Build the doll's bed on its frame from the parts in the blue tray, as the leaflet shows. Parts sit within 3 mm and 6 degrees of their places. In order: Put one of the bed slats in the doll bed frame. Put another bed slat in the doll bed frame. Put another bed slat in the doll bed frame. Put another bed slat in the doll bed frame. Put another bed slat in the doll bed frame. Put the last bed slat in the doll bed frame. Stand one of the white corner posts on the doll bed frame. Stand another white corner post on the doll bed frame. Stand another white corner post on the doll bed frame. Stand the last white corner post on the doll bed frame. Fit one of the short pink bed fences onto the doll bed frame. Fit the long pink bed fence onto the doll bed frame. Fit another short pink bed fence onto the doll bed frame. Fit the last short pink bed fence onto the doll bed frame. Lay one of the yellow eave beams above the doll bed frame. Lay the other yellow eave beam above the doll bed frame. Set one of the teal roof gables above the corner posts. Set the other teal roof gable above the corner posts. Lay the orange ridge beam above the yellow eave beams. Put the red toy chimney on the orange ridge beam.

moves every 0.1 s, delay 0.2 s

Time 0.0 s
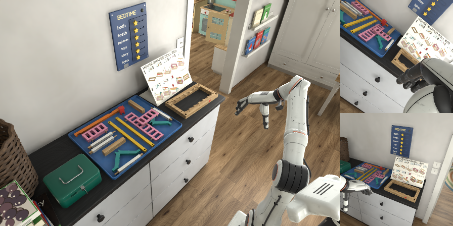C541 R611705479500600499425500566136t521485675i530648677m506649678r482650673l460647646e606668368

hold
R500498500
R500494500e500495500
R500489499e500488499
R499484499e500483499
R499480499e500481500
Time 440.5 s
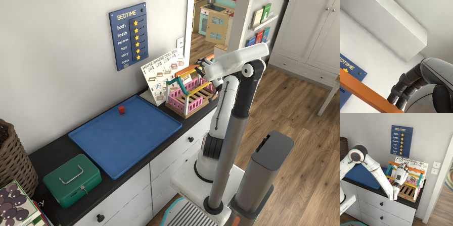C541 R548690589431500572502400502018t521547676i534586678m509586678r486561579l469559572e576640489

R499501498
R499501498
hold
R499500499
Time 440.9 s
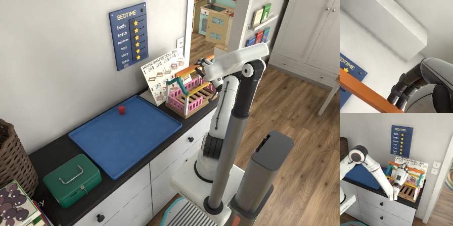C541 R548691589431500572502400502018t521547676i534586678m509586678r486561579l469559572e577640490

R499501499
hold
R500501499
R500501498
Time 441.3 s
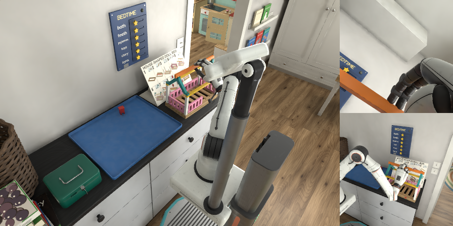C541 R548692589431500572502400502018t521547676i534586678m509586678r486561579l469559572e577641490

R499501498
R499501499
R499502499
R500502499
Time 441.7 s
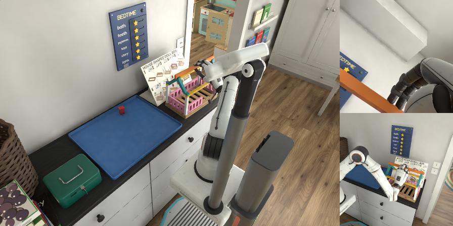C541 R548693589431500572502400502018t521547676i534586678m509586678r486561579l469559572e577641491

R500502499
R499501499
R499501498
R499502498
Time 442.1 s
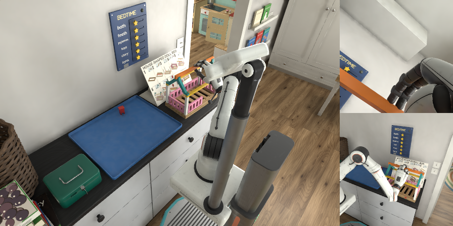C541 R548694589431500572502400502018t521547676i534586678m509586678r486561579l469559572e577642492

hold
hold
R499499499
hold
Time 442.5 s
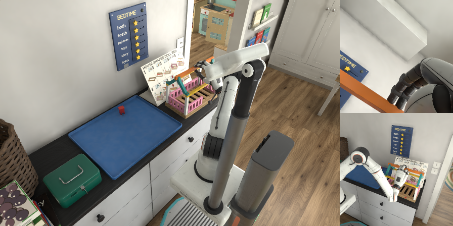C541 R548695589431500572502400502018t521547676i534586678m509586678r486561579l469559572e577643492

hold
Rt502515496i499493498m499493497
Rt500499500i500499500m500499500
Ri500501500m500501500
Rt500499500i500502500m500502500
R499500499t500499500i500502500m500502500
Rt500498500i500503500m500502500
Rt500496500i500504500m500505500r500498505l501498504
Rm500503499l500498505
Rr500498509l501497505
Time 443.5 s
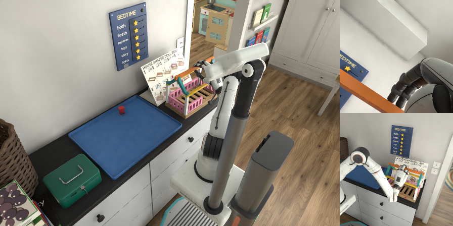C541 R548695589431500572502400502025t521544677i534589678m509590679r486561579l469559572e577643492

Rr500498507l501499506
Rr500500505l501499505
Rr500500503l501500505
Rr500500503
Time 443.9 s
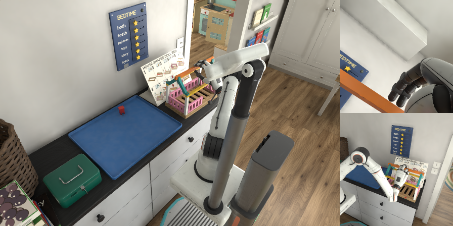C541 R548695589431500572502400502031t521541677i534592678m509593678r486558589l469556579e577643492

hold
Rr500499502l500500501
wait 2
R508495490
R515491480502500499500
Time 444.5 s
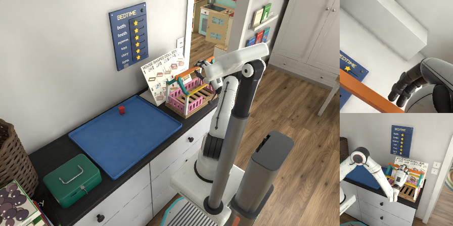C541 R548695589431500572502400502031t521541677i534592678m509593678r486557594l470555584e577643492

R512485473507501493500
R501482471513501486500
R489483476517499482500
R482486482519498480500t500497500i500503500m500503500
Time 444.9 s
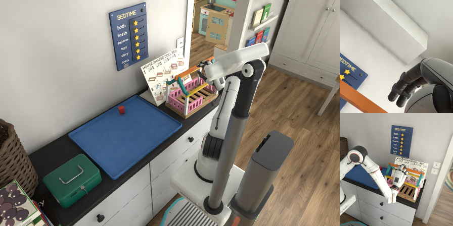C541 R552692582432500573497400497031t521540677i534593678m509593678r486557594l470555584e579639487

R479489485521498479500t500495500i500505500m500505500
R478491484522497479500i500504500
R478493485522496480500
R479494486522495481500
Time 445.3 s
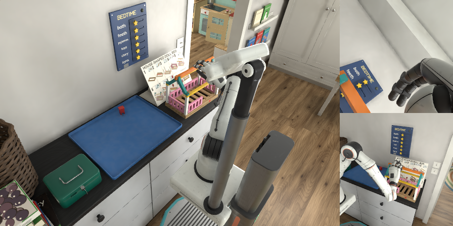C541 R546686573432500573469410471036t521538677i534595678m509595678r486557594l470555584e578633481

R480496486523495481500
R480497485523494481500
R479498486523493482500
R479500486523493482500
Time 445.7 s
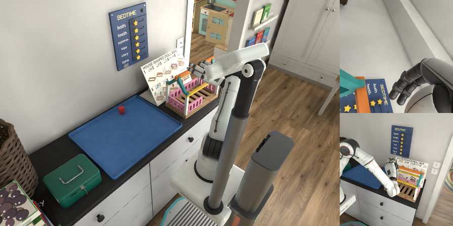C541 R537684567428496569448437443041t521536677i534597678m509597678r486557594l470555584e575630477

R479501486524493482500
R480501486523493484500
R480502486523492484500
R480503486524491484500
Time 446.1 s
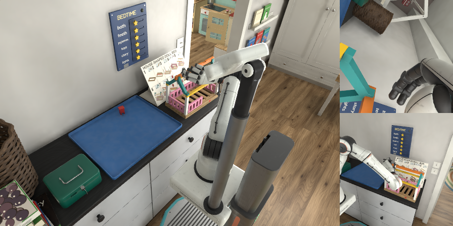C541 R528684560421493561442477422041t521536677i534597678m509598678r486557594l470555584e572626472

R479505487523491484500
R479506487523491484500
R480506487523491485500
R479507488524490485500
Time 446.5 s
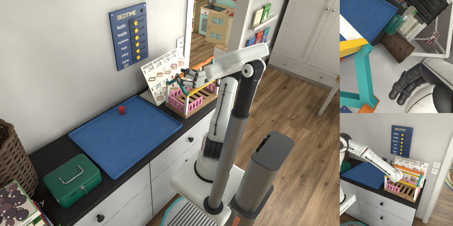C541 R519686554413493548452520415041t521536677i534597678m509598678r486557594l470555584e567623467

R479508489523490485500
R480509490522490485500
R480510491523490485500
R480510492523490485500
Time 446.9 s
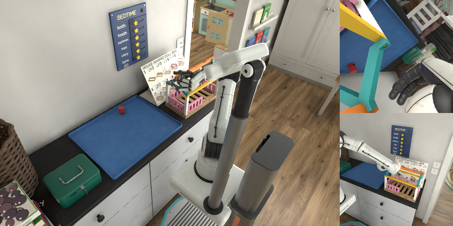C541 R509689548406498533472558424041t521536677i534597678m509598678r486557594l470555584e562619460

R479510493523489485500
R480510494522488486500
R480511495522488487500
R479511495523487487500
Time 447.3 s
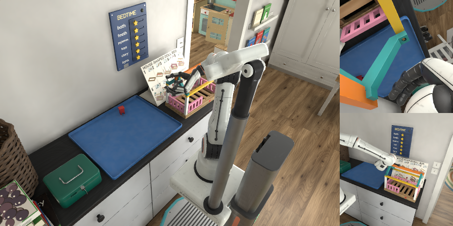C541 R500695544402509518498585448041t521536677i534597678m509598678r486557594l470555584e557617452

R479510496522487487500
R479510497521486487500
R479510498521485487500
R477510498521484488500
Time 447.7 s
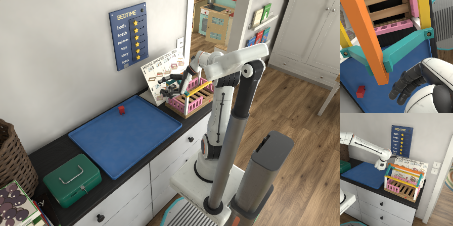C541 R491701542403523503523596482041t521536677i534597678m509598678r486557594l470555584e555615445

R476510499520484489500
R475510500520483489500
R475509501519482489500
R474510502519481489500
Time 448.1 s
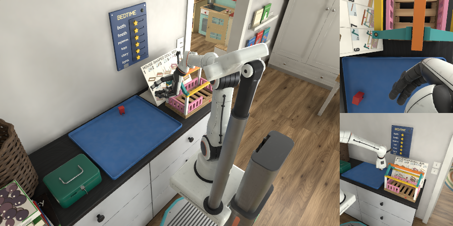C541 R481707541410541489539590521041t521536677i534597678m509598678r486557594l470555585e553615443

R472511503518480489500
R471511503517480490500
R470511505516480490500
R468512506516479490500
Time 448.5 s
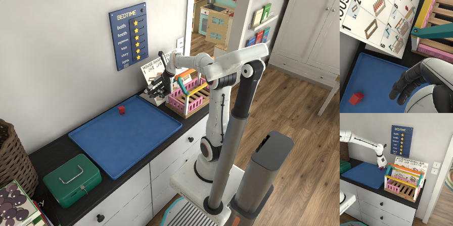C541 R470712541423560478540572557041t521536677i534597678m509598678r486557594l470555585e549616445

R467513506516478490500
R466514507516478490500
R465516508516478490500
R465517509515478490500
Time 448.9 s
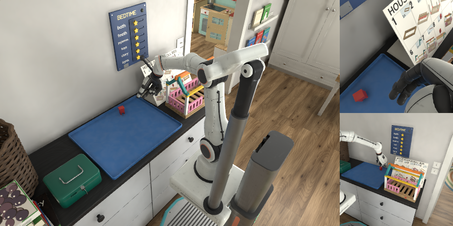C541 R458718544443577471525550583041t521536677i534597678m509598678r486557594l470555585e543618451

R464518510515477490500
R465518510514478490500
R465518509515478490500
R466518509515478491500
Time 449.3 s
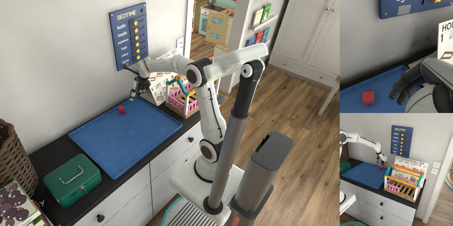C541 R443726548466591474499527596041t521536677i534597678m509598678r486557594l470555585e532623459

R469518508515478491500
R472519507514479491500
R477521504512483493500
R483523502510487495500
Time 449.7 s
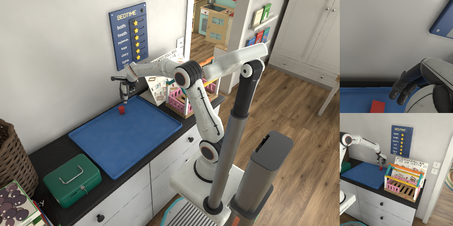C541 R429734553489598487468509594041t521536677i534597678m509598678r486557594l470555585e520629465

R492522501506492498500
R498519500
R503512501501500500500
hold
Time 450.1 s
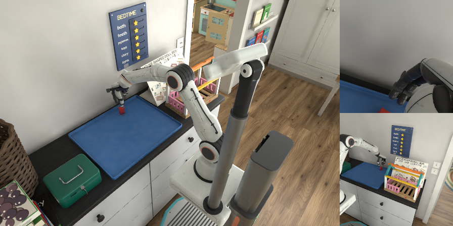C541 R421743555499600500449500586041t521536677i534597678m509598678r486557594l470555585e513635468

R502499500
hold
hold
hold
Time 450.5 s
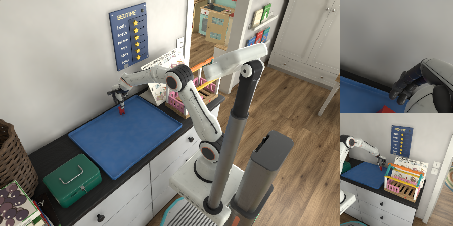C541 R421746555499600500448499586041t521536677i534597678m509598678r486557594l470555585e513636468

hold
R502499501
hold
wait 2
R502506498
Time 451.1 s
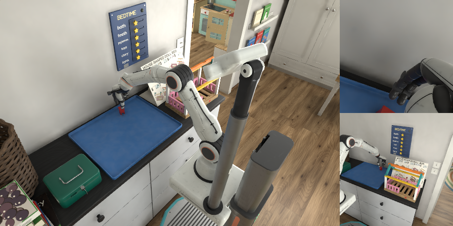C541 R422746556499600500449499586041t521536677i534597678m509598678r486557594l470555585e513636468

R503512497
R503515497
R502514498
R502513498
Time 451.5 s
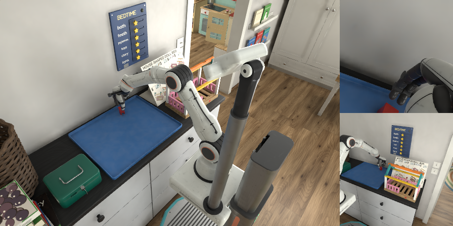C541 R422750555499600500449499586041t521536677i534597678m509598678r486557594l470555585e512636469

R501510499
R501505500500500500500
hold
hold
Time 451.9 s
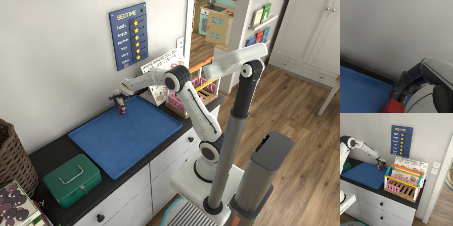C541 R422755554500600500448499586041t521536677i534597678m509598678r486557594l470555585e511638470

hold
R501499499t501507500i500495500m500496500
hold
Ri500495500m500496500
Rt500505500i500495500m500495500
Ri500495500
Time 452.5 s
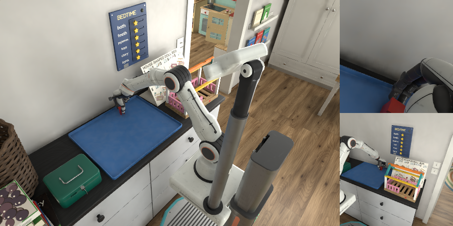C541 R423755554500600500449500586032t521541677i534593678m509594678r486557594l470555585e511638470

Rt500499500i499500500m500495500
Rt501511497i499495498m500496498r500500498l501500499
Rt502523493i498490497m499492496r500500496l501500496
Rt503533488i498485495m499488494r500500496
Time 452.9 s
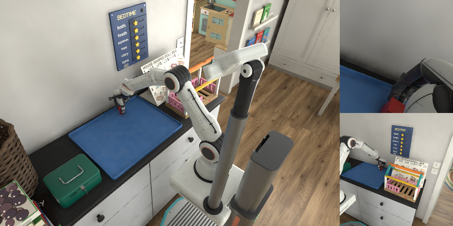C541 R423755554500600500449500586028t521542677i534590678m509591678r486557594l470555585e511638470

Rt503531489r500500496l501501496
Ri498484495m499487495r500500496l501501496
Rr500501496
Rr500501496l500501497
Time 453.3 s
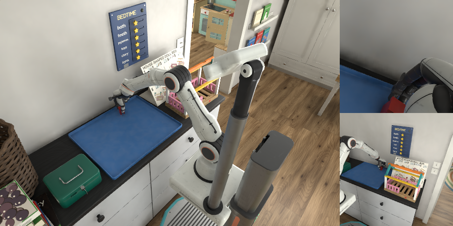C541 R423755554500600500449500586024t522545676i533590678m509590677r486557589l470556580e511638470

Rr500501496l500501497
hold
R501495500r499501497l500501497
R501487500
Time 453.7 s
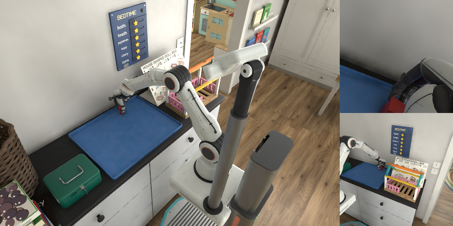C541 R423755554500600500449500586024t521545676i534590678m508590677r486557584l470557576e511638470

R501480500r500502498l500501498
R501477500
R501480499r500502498l500501499
R501484499
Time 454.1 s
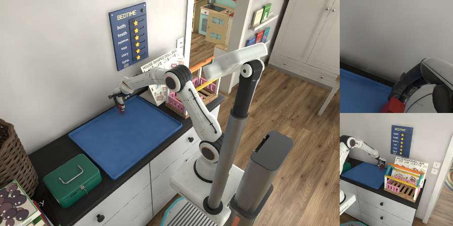C541 R423751555500600500448499586024t521545676i534590678m508590677r486559581l469559573e512636469

R501489499
R501495500
hold
hold
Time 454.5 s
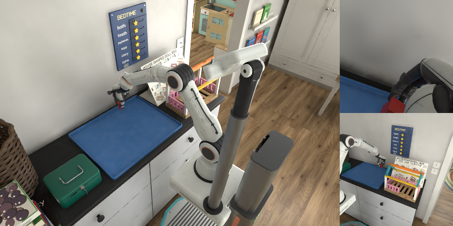C541 R423744554500600500449499586024t521545676i534590678m508590677r486560579l469560572e514634467

hold
R506489502499501499500
R514479505499503498500
R526472510498507498500
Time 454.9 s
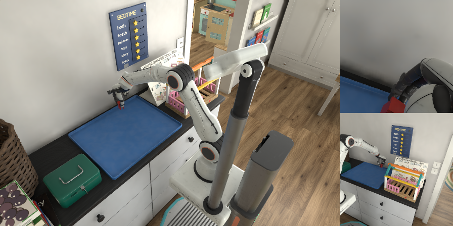C541 R423744554500600500449500586024t521545676i534590678m508590677r486560579l469560572e514634467

R538470514497511498500
R547469517496512498500
R550470517496512498500
R550470517496513498500
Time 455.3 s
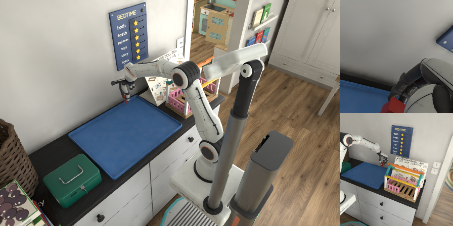C541 R436732559502600497460504591024t521545676i534590678m508590677r486560579l469560572e520630466

R551470518497513498500
R552470519497514497500t502529490r499501500
R552470519497514497500
R550471521497514497500
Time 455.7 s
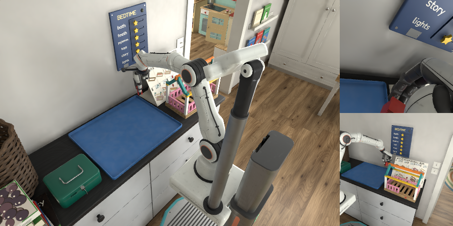C541 R457719567502600491478509597024t521545676i534590678m508590677r486560579l469560572e529625464

R550471522497514497500
R551472522498514497500
R552472523498515497500
R551473522499515497500
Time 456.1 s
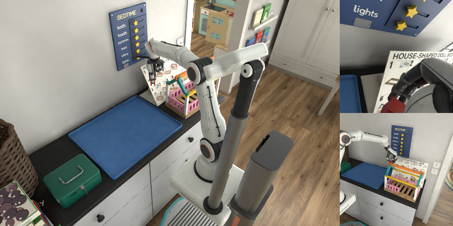C541 R479707576502599486499514599024t521545676i534590678m508590677r485561580l469560572e535624464

R552474522499514497500
R553474521500514497500
R553475521501515497500
R553476519502515498500
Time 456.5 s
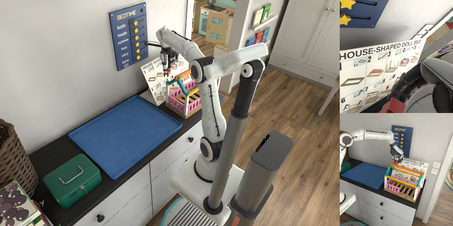C541 R501696586501599484521515597024t521545676i534590678m508590677r485561580l469560572e539624468

R553477518503514498500
R556477518505514498500
R555477517506514499500
R554477515506514499500
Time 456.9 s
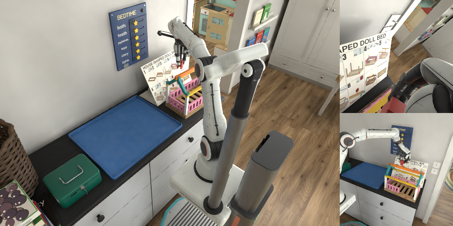C541 R523686595500599487542511590024t521545676i534590678m508590677r485561580l469560572e543625472

R554477515506514499500
R553477515506514499500
R549481513505513499500
R537496510504510499500
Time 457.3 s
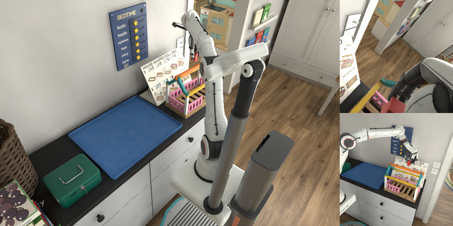C541 R546676602498600496560504580024t521545676i534590678m508590677r485561580l469560572e548626474

R525511506502507499500
R511518502501504499500
R503516499
R499509498
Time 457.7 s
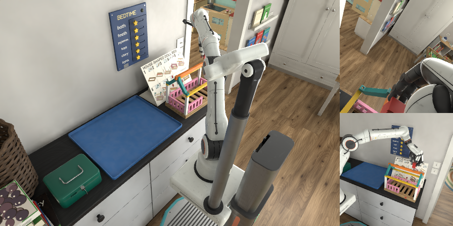C541 R561676607498600501570501571024t521545676i534590678m508590677r485561580l469560572e552628478

hold
hold
hold
hold
hold
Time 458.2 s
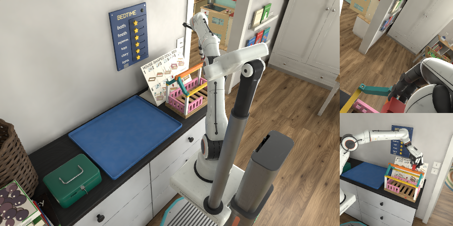C541 R561680607499600501571500571024t521545676i534590678m508590677r485561580l469560572e552628477

R499498497
hold
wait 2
R500503497501501500500
R500506496501502500500
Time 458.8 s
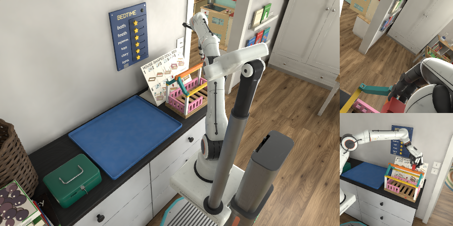C541 R561680607499600501571500571024t521545676i534590678m508590677r485561580l469560572e552627477

R500504496
hold
hold
hold
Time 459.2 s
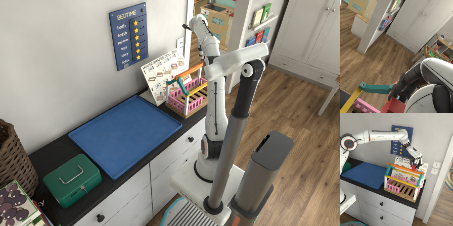C541 R560682606499600502572500569024t521545676i534590678m508590677r485561580l469560572e552627476

R501500499
R501501499
R500501498
R500501498
hold
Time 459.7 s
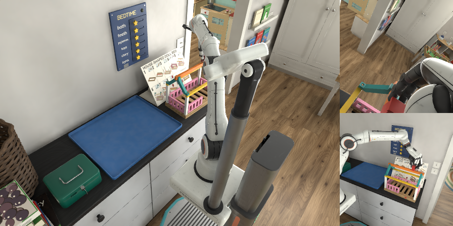C541 R561682606499600502572500569024t521545676i534590678m508590677r485561580l469560572e552627476

R500501499
R500501499t503529490m500486494
R500501498
R500500498
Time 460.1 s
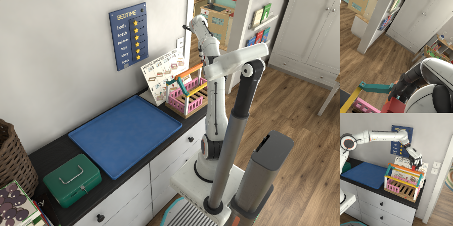C541 R561683606499600502572500569024t521545676i534590678m508590677r485561580l469560572e552627475

R500500498
R500501499
R500502499
R500502498
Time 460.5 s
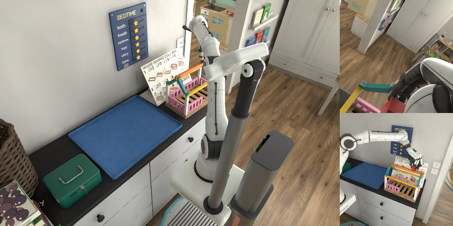C541 R561684606499600502572500569024t521545676i534590678m509590677r485561580l469560572e552627475

R500502498
R500501499
R500501499
R500501498
